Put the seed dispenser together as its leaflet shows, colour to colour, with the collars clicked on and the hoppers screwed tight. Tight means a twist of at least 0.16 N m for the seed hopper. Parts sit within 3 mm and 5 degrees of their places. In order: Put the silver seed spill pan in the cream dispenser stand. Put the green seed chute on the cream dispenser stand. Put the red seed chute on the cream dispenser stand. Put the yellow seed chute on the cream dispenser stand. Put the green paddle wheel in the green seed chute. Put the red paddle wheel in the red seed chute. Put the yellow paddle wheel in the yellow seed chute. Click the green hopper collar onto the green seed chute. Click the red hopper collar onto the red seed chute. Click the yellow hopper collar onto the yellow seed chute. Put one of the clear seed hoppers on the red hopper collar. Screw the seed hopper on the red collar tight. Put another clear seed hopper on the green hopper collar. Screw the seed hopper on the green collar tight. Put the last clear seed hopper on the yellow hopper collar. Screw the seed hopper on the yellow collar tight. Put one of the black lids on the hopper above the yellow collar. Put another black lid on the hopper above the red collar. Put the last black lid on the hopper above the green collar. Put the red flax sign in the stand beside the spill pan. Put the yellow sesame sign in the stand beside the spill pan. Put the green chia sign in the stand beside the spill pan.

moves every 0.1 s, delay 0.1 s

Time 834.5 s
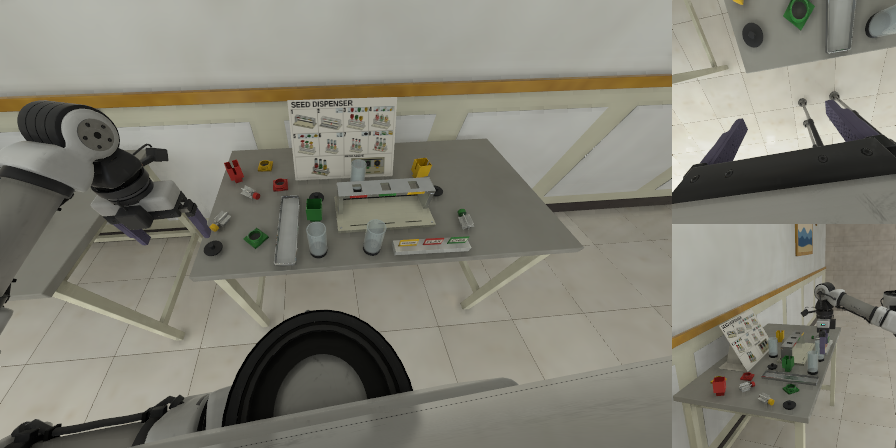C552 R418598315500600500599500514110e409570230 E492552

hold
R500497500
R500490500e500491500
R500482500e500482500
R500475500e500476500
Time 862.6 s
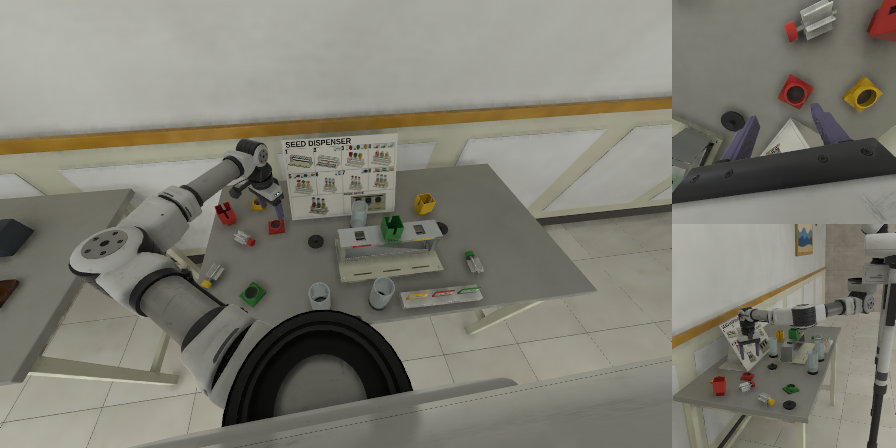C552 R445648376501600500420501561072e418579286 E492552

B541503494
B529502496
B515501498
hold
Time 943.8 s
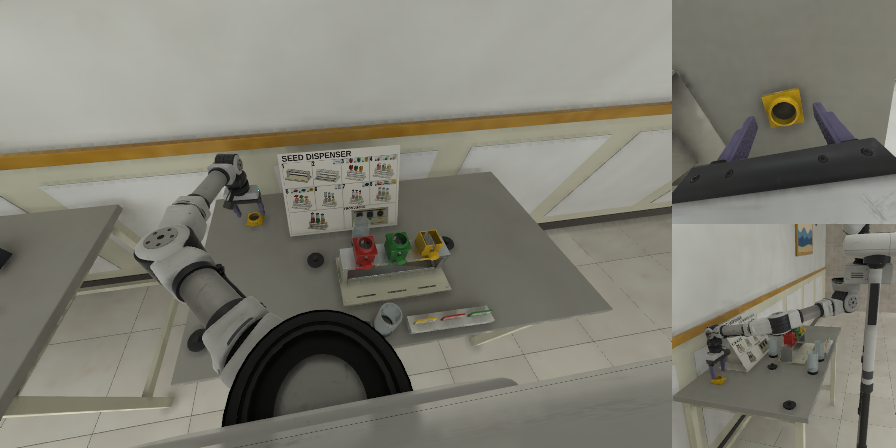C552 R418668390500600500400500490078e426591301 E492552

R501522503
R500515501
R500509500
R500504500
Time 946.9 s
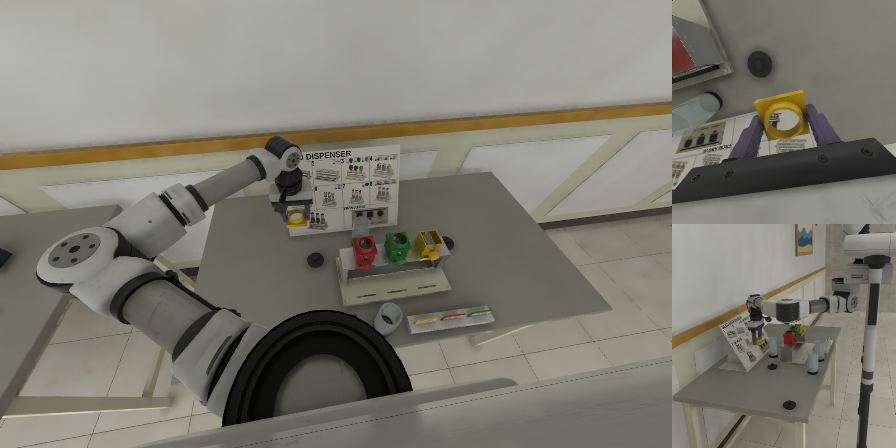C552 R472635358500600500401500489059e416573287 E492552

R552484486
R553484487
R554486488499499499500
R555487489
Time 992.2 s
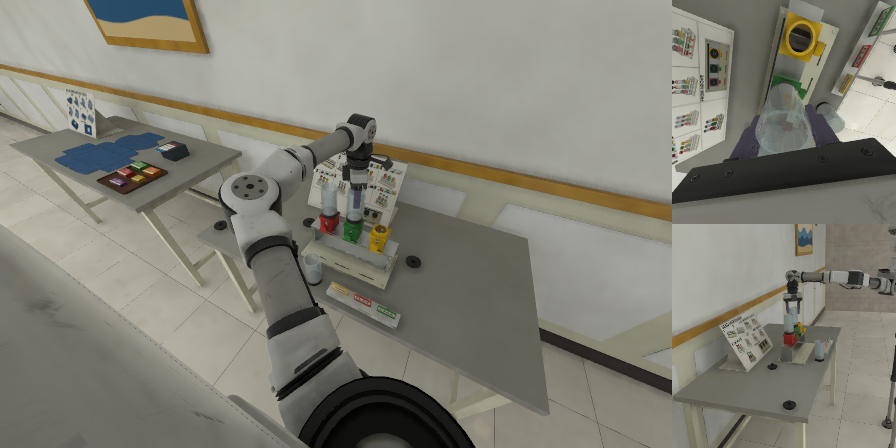C544 R516616396500600500503500400057e465560321 E527544

R500505500
R500505500
R500505500
R500505499
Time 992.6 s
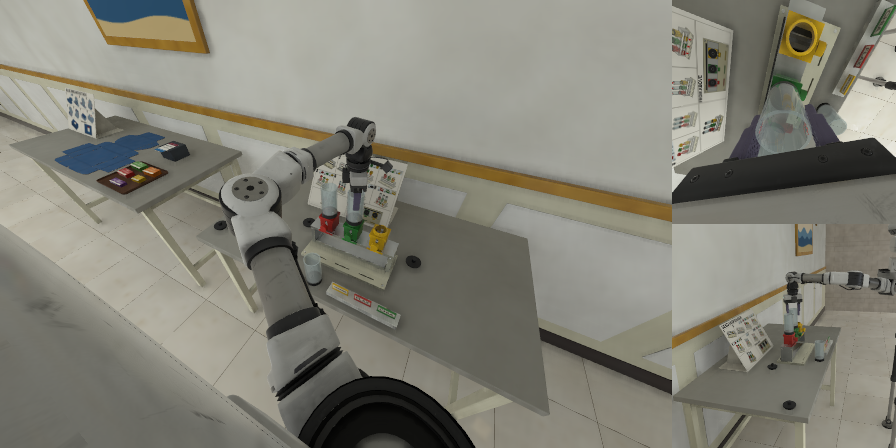C544 R516618396500600500503500400057e465561321 E527544

hold
R500500500
hold
hold
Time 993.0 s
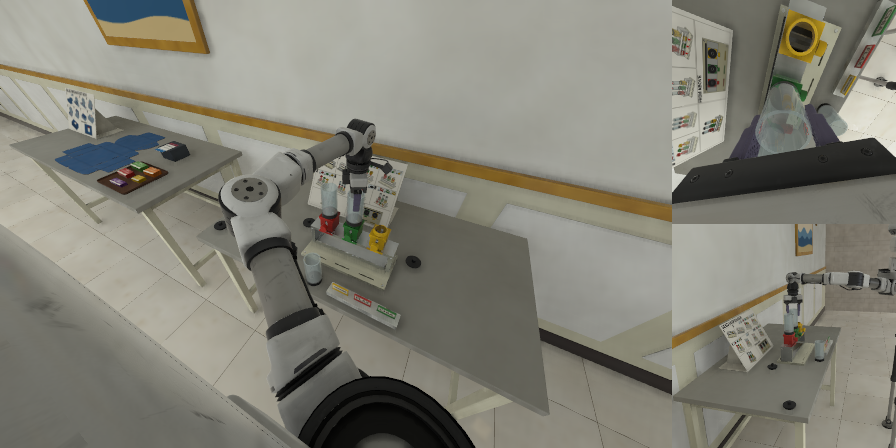C544 R516618396500600501503501400057e465561321 E527544

hold
hold
hold
R500501500500522500500
R500501500500544500500
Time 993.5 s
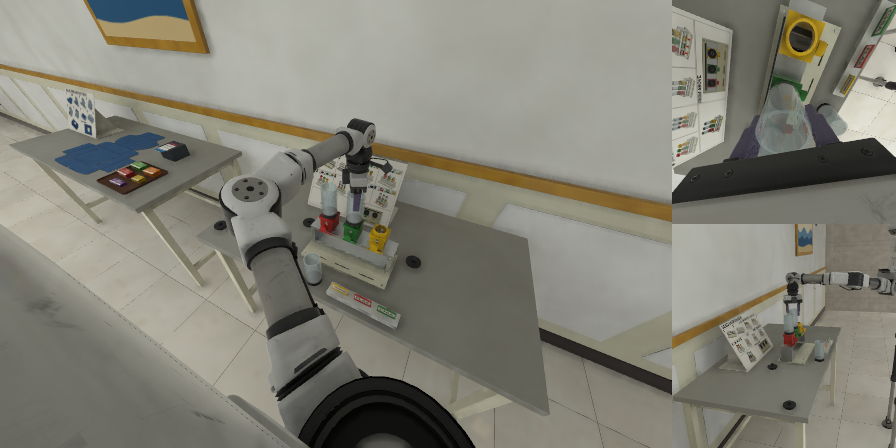C544 R516618396500600500503500400057e465561321 E527544

R500501500500556500500
R500501500500557500500
R501501500499557500500
R501501500499557500500
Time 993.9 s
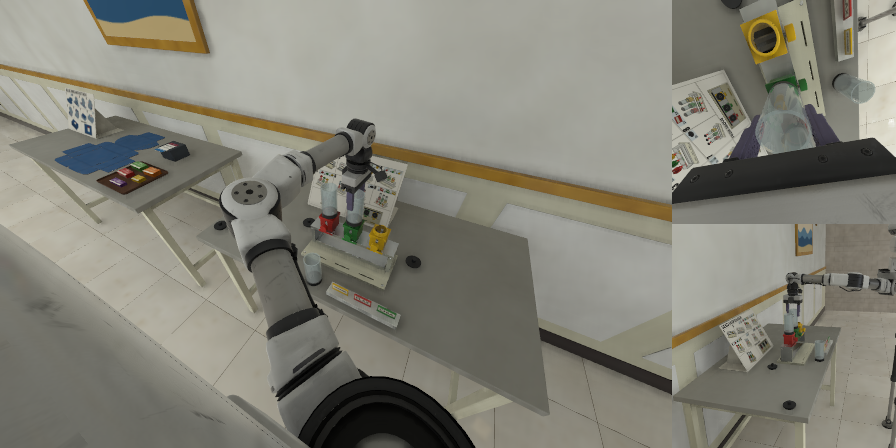C544 R516618396500600501438500422057e464563321 E527544

R501501500499557500500
R500502500500556500500
R500502500500556500500
R500501500499557500500
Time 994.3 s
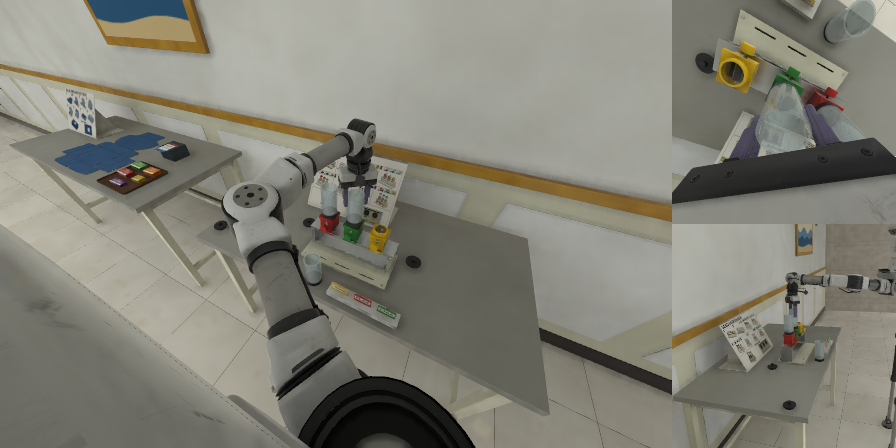C544 R516618396500600500400500490057e465565322 E527544

R500501500499557500500
R500501500500557500500
R500501499500557500500
R500501500500557501500
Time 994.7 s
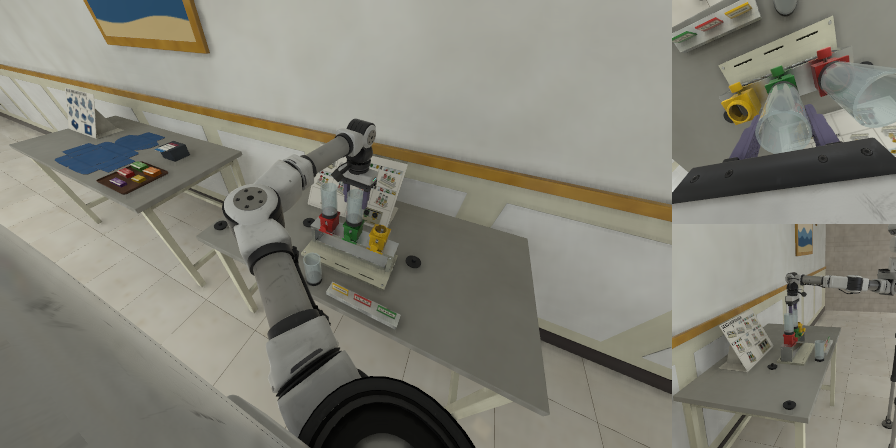C544 R516618396500600500424500565057e464567322 E527544

R500501500500556501500
R500501500500556500500
R500501500500557500500
R500501500500557501500
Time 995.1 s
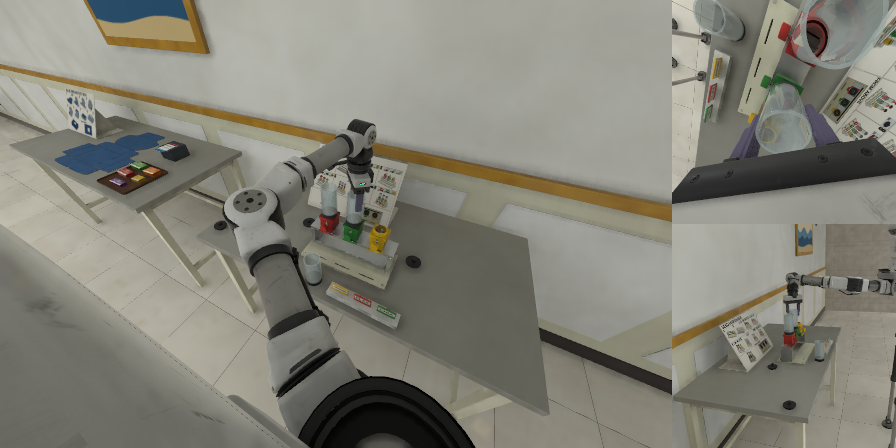C544 R517619396500600500494500600057e464568322 E527544

R500501500500557501500
R499501500500557500500
R499501500500556500500
R499501500500556500500
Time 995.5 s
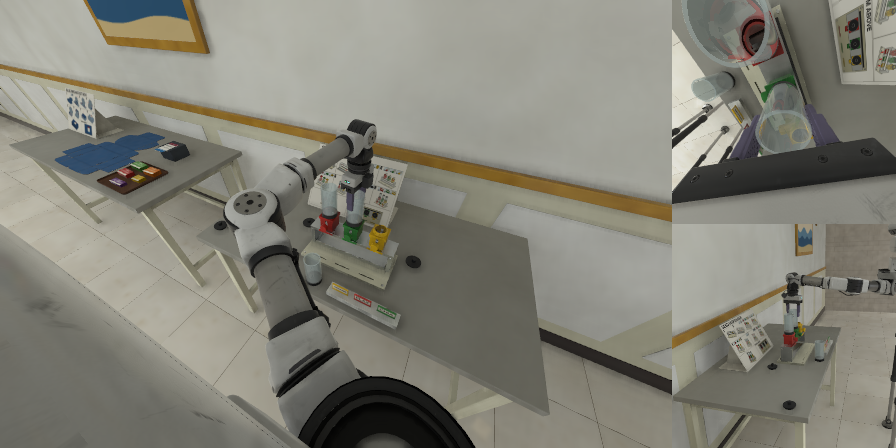C544 R517619396500600500568500573057e464569322 E527544

R500501500500557500500
R500501500500556500500
R500501501500549500500
R500501501500539500500
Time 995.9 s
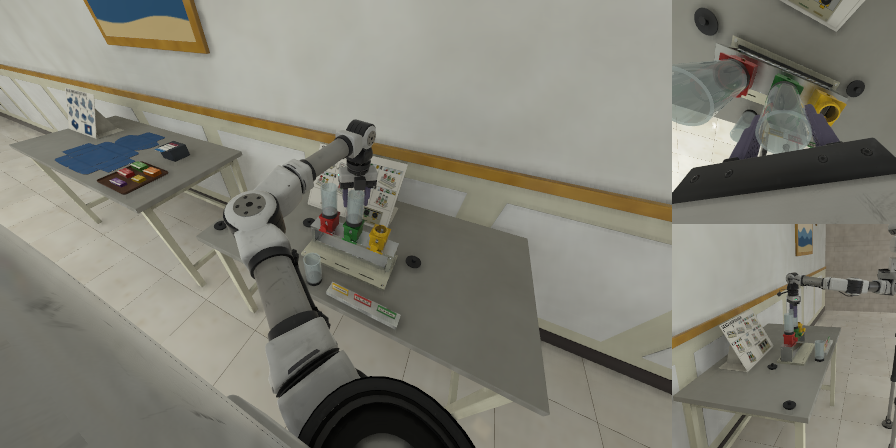C544 R516619396500600500600500502057e464570322 E527544

R500501500500523500500
R500501500501509500500
hold
hold
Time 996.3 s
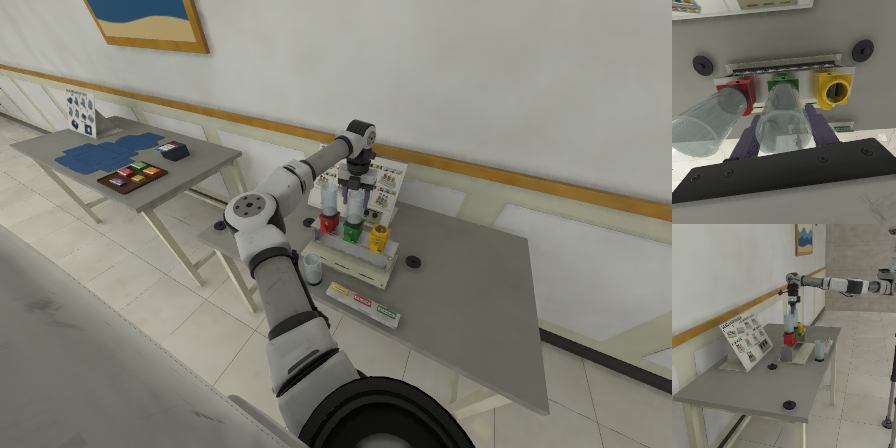C544 R516619396500600500594500466057e464570322 E527544

R500501501500500500510
R500501501500500500509
hold
hold
hold
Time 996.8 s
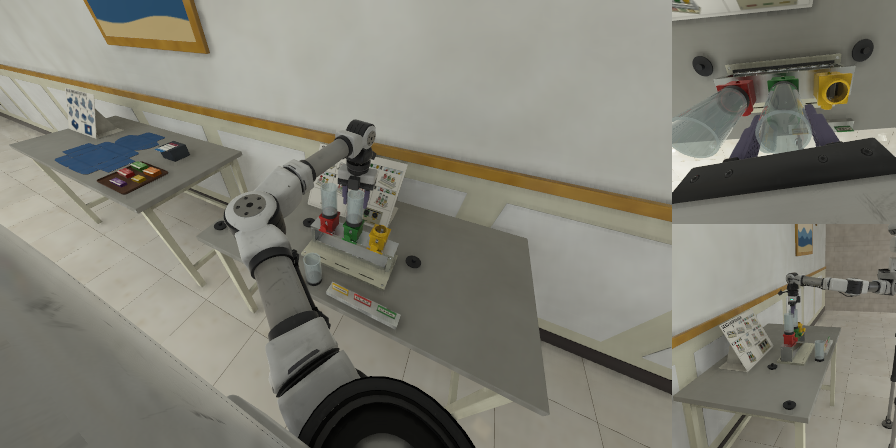C544 R516619396500600500594500466057e464570322 E527544

hold
R500499500500496500500
R500499500500479500500e499502499
R501500500500459500500
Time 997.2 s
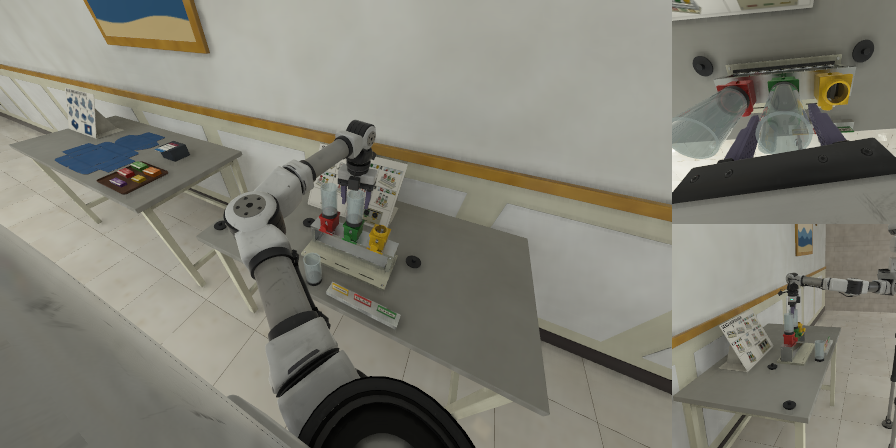C544 R516619396500600500595500467066e464570322 E527544

R501500500500448500500
R500500500500446500500
R500500500500446500500
R500500500500447500500
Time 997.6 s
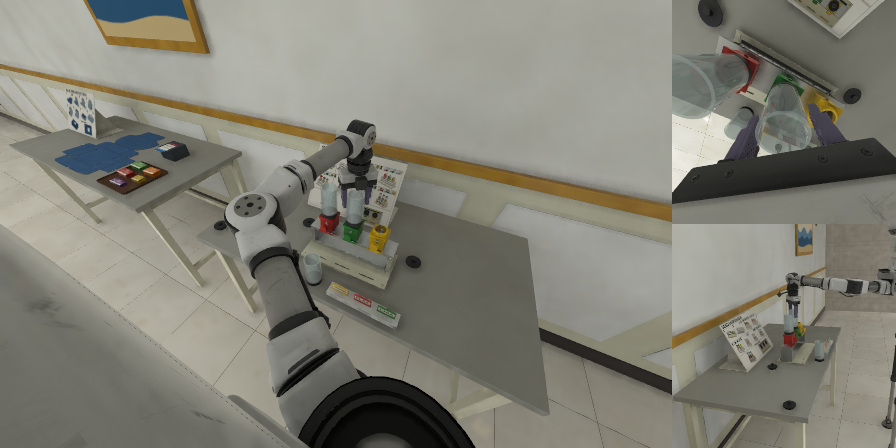C544 R516619396500600500595500531066e464570322 E527544

R501500500500447500500
R500500500500446500500
R500500500500446500500
R500500501500446500500
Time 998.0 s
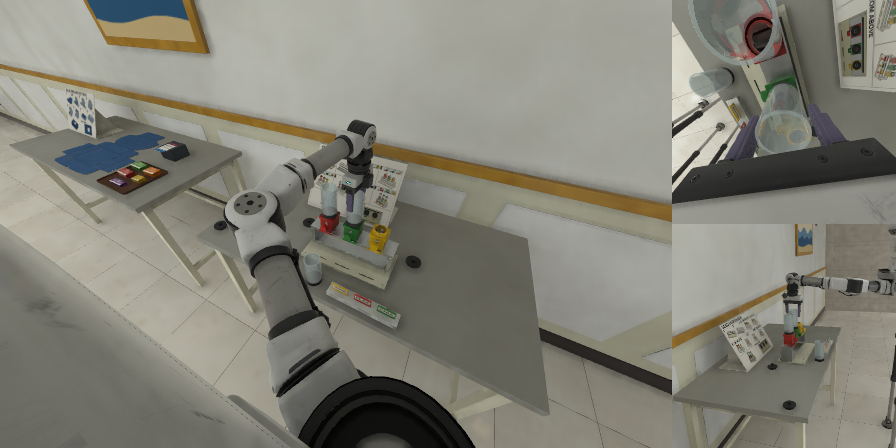C544 R517619396500600500547500588066e464569322 E527544

R500500501500446500500
R500500500500446500500
R500500500500446500500e500500500
R500500500500446500500
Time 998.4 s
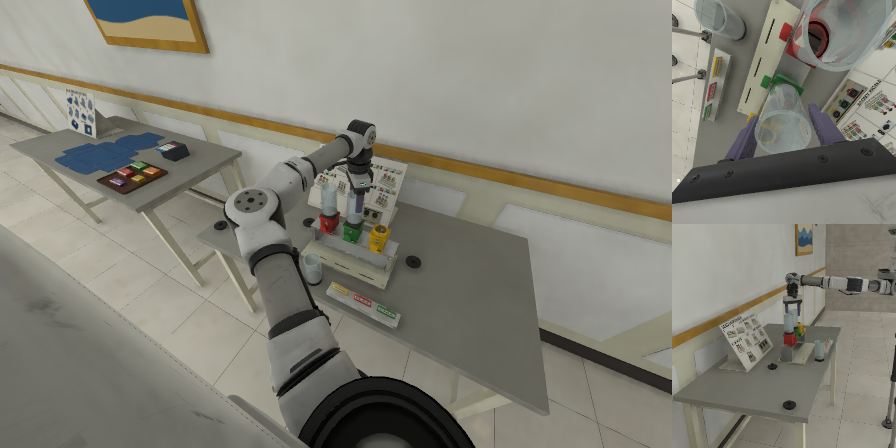C544 R517619396500600500473500596066e465567322 E527544

R500500501500446500500
R500499501500447501500
R500500500500447501500
R500500499500447500500
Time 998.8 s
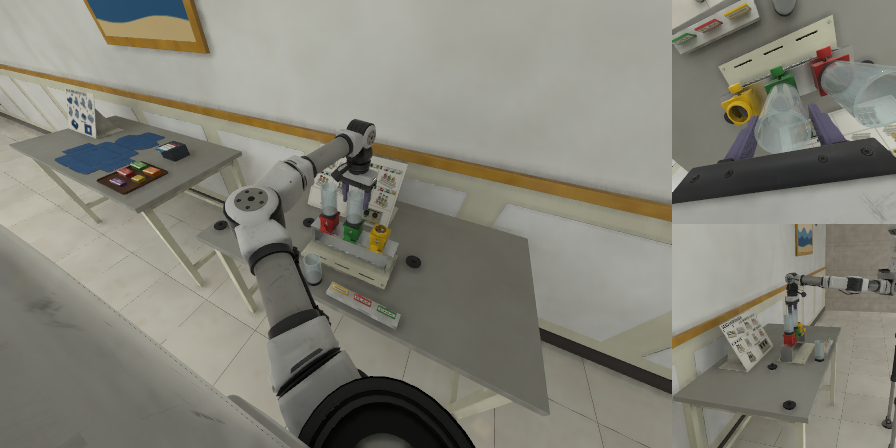C544 R516619396500600500414500551066e465567322 E527544

R499500500501453500500
R499500500501463500482
R500500500500478500500
hold
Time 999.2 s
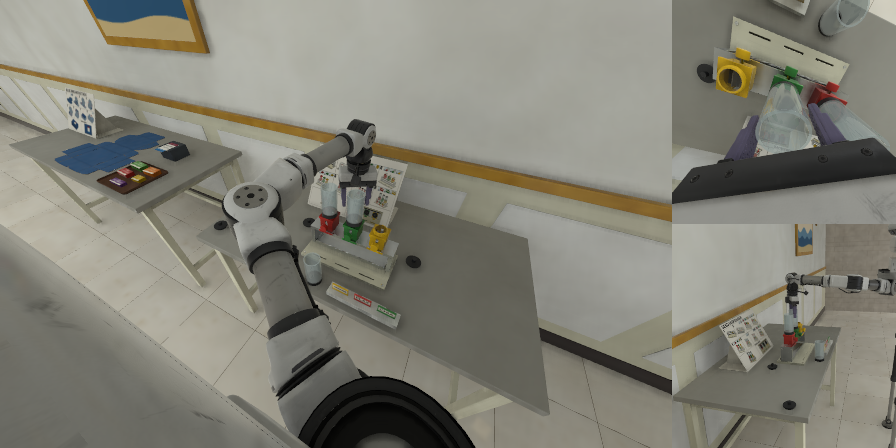C544 R516619396500600500401500487066e465565322 E527544

hold
hold
hold
R500500500500504500500
